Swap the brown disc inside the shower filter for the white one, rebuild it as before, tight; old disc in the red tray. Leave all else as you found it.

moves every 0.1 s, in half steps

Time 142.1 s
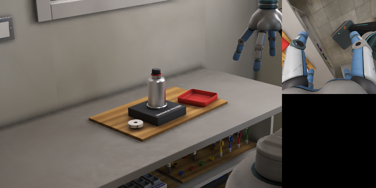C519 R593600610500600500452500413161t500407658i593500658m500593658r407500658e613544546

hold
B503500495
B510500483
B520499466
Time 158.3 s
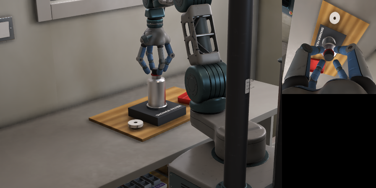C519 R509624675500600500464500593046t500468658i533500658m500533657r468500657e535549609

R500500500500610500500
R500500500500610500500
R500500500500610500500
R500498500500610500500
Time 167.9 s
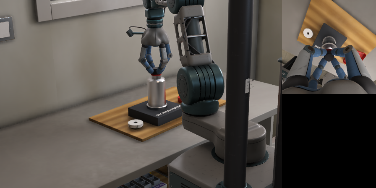C519 R509624675501600500586500551025t500478656i523500656m500522656r479500656e531549607

R498496501501390502500
R498496501500390500500
R498496501500392500500
R497496499498392501500
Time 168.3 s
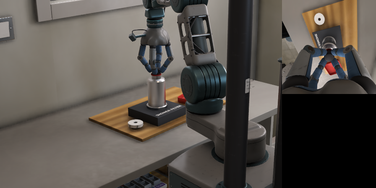C519 R509624675500600500516500599025t500478656i523500656m500522656r479500656e533549608

R497496499498390501500
R497496499500390500500
R497496499500390500500
R497496499500390500500
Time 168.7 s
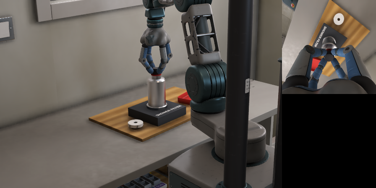C519 R509624675500600500441500581025t500478656i523500656m500522656r479500656e536548609

R497496499500390500500
R499496498500390500500
R499496498500390500500
R499496498500390500500
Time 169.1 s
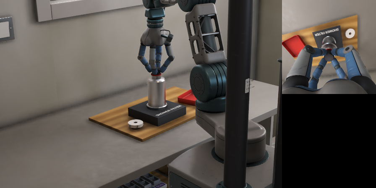C519 R509624676500600501401500515025t500478656i523500656m500522656r479500656e539548610

R499496498499390498500
R499496498499390498500
R499496498500390500500
R499494498500390500500
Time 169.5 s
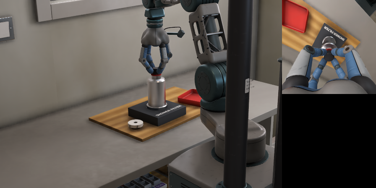C519 R509624675500600500420500440025t500478656i523500656m500522656r479500656e542549612

R499492498500388500500
R499492498500386500500
R499490498500392500500
R502496499500430500500
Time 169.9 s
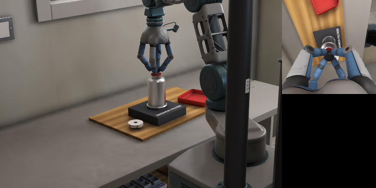C519 R508623675500600500479500402025t500478656i523500656m500522656r479500656e544549613

hold
R500500500500496500500
hold
hold
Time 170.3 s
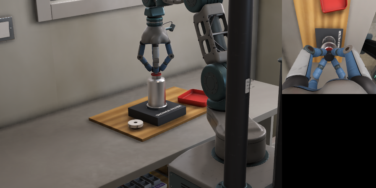C519 R509623675500600500500500400025t500478656i523500656m500522656r479500656e545550613

R502486499500518500500
R501472497500534500500
R502472486500540500500
R506486471500540500500
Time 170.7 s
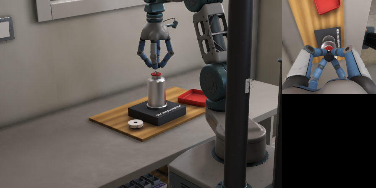C519 R509619675500600500485500401025t500478655i522500656m500522656r479500656e545549612

R513508448500540500500
R515528427500538500500e532482446
R516546416500538500500
R519556412500540500500
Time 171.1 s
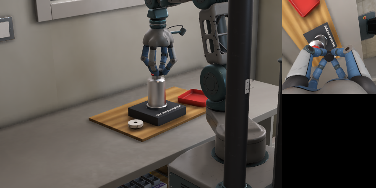C519 R512624661500600501454501411025t500478655i522500656m500522656r479500656e550545601

R520564414498540501500
R516568416497540499500
R519574421497540499500
R516578424500540500500
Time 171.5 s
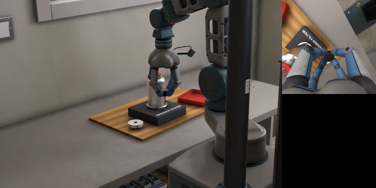C519 R515636645500600500433500426025t500478655i522500656m500522656r479500656e555543591

R515582427500538500500
R514584434498538501500
R511588447498540501500e488500521
R509588461500540500500e487502550
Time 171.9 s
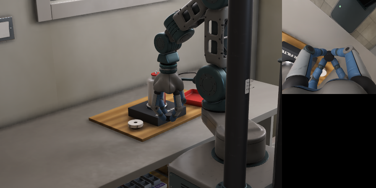C519 R518656630500600500413500451025t500478655i522500656m500522656r479500656e554543589

R508574479500540500500e483506554
R505556491498538501500e476510544
R499536498498524501500e481510531
R500522500e487508519
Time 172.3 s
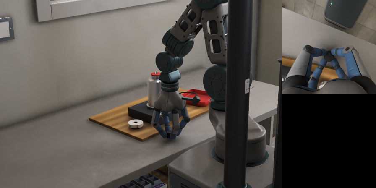C519 R519669627500600500404500473025t500478655i522500656m500522656r479500656e550545599

R502510499e495504509
R500504500
hold
hold
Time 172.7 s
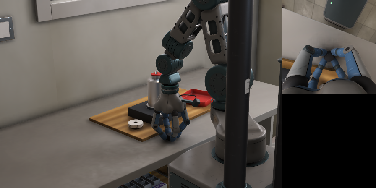C519 R519671627500600500404500474025t500478655i522500656m500522656r479500656e549546600

hold
hold
hold
R500502500
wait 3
Rt500505498i490500496m500490496r509500496
R502498499t500501500i499500500m500501500r499500500
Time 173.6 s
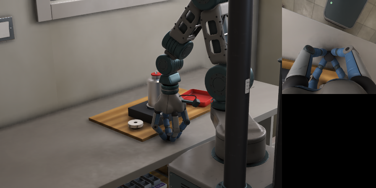C519 R519671627500600500404500474025t500478656i523500656m500522656r479500656e549546600

Rt500498500i502500500m500502500r498500500
R500498500t500496500i504500500m500504500r496500500e510502502
Rt500492500i507500500m500508500r492500500e511502504
R501496502500504500500t500492501i508500501m500508501r491500501
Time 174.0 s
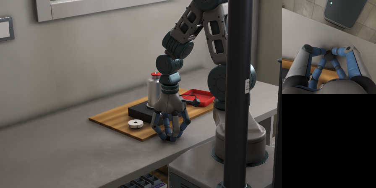C519 R519670627500600500404500474035t500473656i527500656m500527657r474500656e551546600

R500482500500516500500e523498492
R500464500500530500500t500493501i507500501m500507500r492500501e540496482
R501438502500538500500t500482501i518500500m500518500r482500500e556492472
R499418507500540500500t500482500i518500500m500519500r482500500e565490468
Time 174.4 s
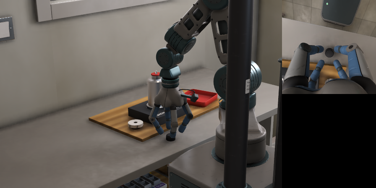C519 R519663627500600500400500492058t500461657i538500658m500538657r462500657e558545597

R495404513500540500500t500488500e558492469
R495400522500540500500t500495500m500506500
R492402536500540500500
R489406549498540501500i501500500r499500500
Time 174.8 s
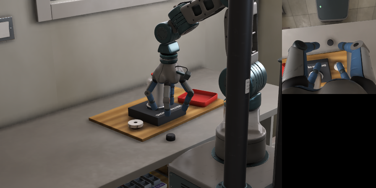C519 R518645630500600501401500517083t500449657i551500657m500551657r450500657e568544591

R486414561497540499500
R484424571499540498500
R481436583500540500500
R480446591500540500500
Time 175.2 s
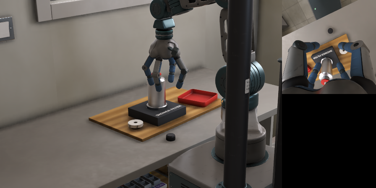C519 R515626645500600500412500548084t500449657i551500657m500551658r449500657e564544595

R479458598500540500500
R478470600502538499500
R480482597502540499500
R481494588502540499500
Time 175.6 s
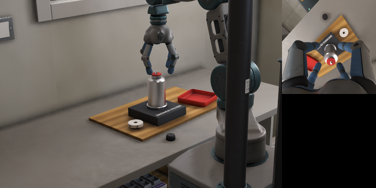C519 R511619665500600500429500571084t500449657i551500657m500551658r449500657e553547607

R484504567502540499500
R490510542502536499500
R496506520503524501500
hold
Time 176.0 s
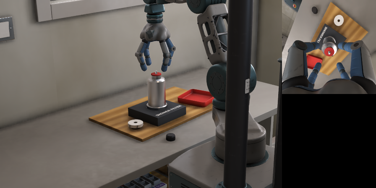C519 R509620675500600500449500586084t500449657i551500657m500551658r449500657e547551614

hold
R500502500
hold
R500510500500508500500
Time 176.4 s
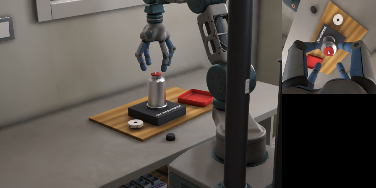C519 R509620675500600500449500586084t500449657i551500657m500551658r449500657e547551614

R500524500500524500500
R500546500500536500500
R500570500500540500500
R500582500500540500500
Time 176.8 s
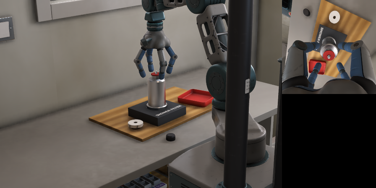C519 R509627675500600500466500594084t500449657i551500657m500551658r449500657e546551615

R500582500500538500500
R500566500500538500500t500512500i488500500m500488500r511500500e499512516
R500544500501540502500r512500500e501508513
R502524499501532502500t500512500i488500500m500488500r512500500
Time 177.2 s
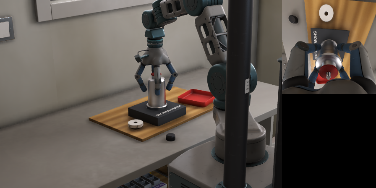C519 R509643675501600500494500600072t500455658i545500658m500545658r454500657e545553618

Rt500502499i497500499m500497499r503500499
Rt500506497i489500496m500488496r510500497
Rt500512495i480500493m500479492r519500493
Rt500514496i478500493m500477492r522500493
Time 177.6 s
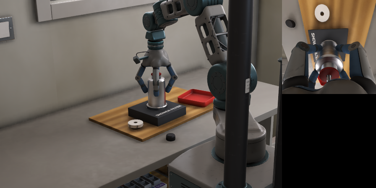C519 R509644675500600500505500600063t500459656i541500657m500541657r459500657e545553618

hold
hold
R500484500
R500464500
R500434500500500500500
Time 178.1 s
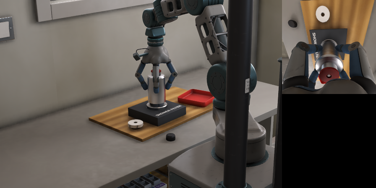C519 R509640675500600500504500600062t500460656i541500657m500541657r459500657e545553617

R500412500
R500394500
R500388500500502500500
R500396500500516500500
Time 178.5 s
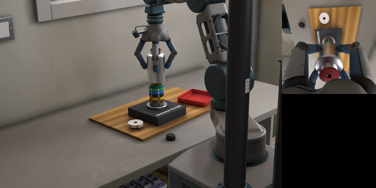C519 R509618675500600501506499600062t500460656i541500657m500541657r459500657e547550614

R502412499499532498500
R508436494499538498500e498500496
R516462486500540500500e516498493
R531490472500540500500e542492481
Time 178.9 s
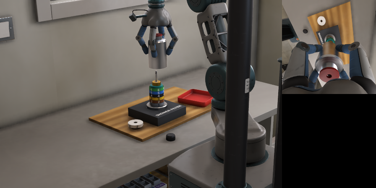C519 R511606673500600501533499594062t500460656i541500657m500541657r459500657e547549612

R544512462500540500500e558486469
R557538452498540501500e569482458
R565556446498540501500e569482449
R566570443498538501500
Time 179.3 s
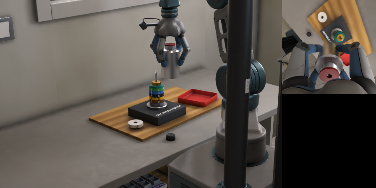C519 R523616663500600500559500581062t500460656i541500657m500541657r459500657e560546604

R563576445500538500500
R558582449500540500500
R555588453500540500500
R553592456498540501500
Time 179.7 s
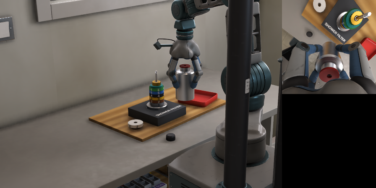C519 R535634653500600500580500560062t500460656i541500657m500541657r459500657e569544595

R548594461498540501500
R537594470500538500500
R525590478500538500500
R512572488500540500500
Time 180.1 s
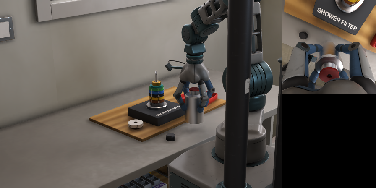C519 R542651647500600500592500539062t500460656i541500657m500541657r459500657e570544596

R505552496500538500500
R500534500500522500500
R500522500500508500500
R500510500
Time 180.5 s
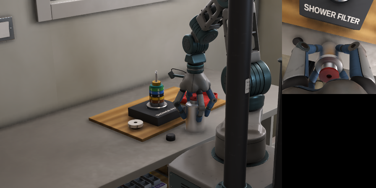C519 R542660647500600500598500522062t500460656i540500657m500541657r459500657e567545600

hold
R500504500
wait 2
Rt500506498i489500497m500489497r511500497
R500502500t500499500i499500500m500499500r499500500
Rt500498500i502500500m500502500r498500500
Rt500496500i504500500m500504500r496500500
R499500498t500492500i509500500m500508500r492500500
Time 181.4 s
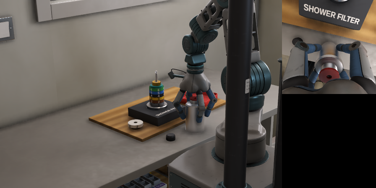C519 R542660647500600500598500521068t500457657i543500657m500543657r457500657e567545601

R499494498m500508500
R500478500t500495500e515498489
R500460500t500498501
R502432499r499500501
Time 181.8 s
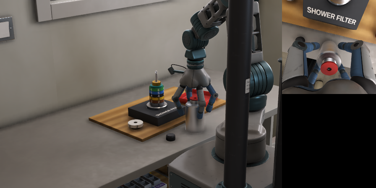C519 R543654647500600500598500522083t500449657i550500657m500551657r450500657e569545598

R500410500500502500500t500505501i495500501m500494501r505500501
R495396504500512500500t500512500i489500500m500489500r511500500
R493394508499524498500t500512500i488500500m500488500r512500500
R476404520499530498500t500512500i488500500m500488500r512500500
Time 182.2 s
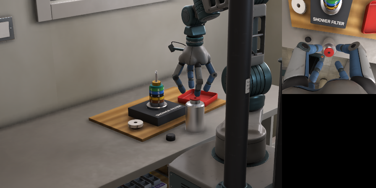C519 R541633648500600501599500511060t500461658i540500657m500540657r460500657e574543588

R459416534497530499500t500503499i496500499m500495499r504500499
R440434552498532501500t500508498i489500497m500488497r512500497
R426450564500532500500t500502499i497500499m500497499r503500499
R416466571500532500500t500507498i490500497m500490497r510500497e434510572
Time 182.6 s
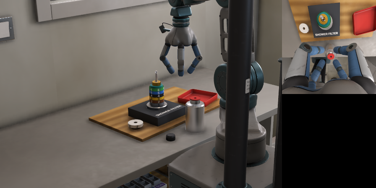C519 R529620659500600500599500488045t500468656i532500656m500531656r469500656e565544595

R412480573500530500500t500499501i501500501m500500501r500500501e430518578
R416494571500530500500t500504499i493500498m500492498r508500498
R423504564502532499500t500499501i500500501m500500501r500500501
R442512546502532499500t500497501i504500502m500505502r495500502
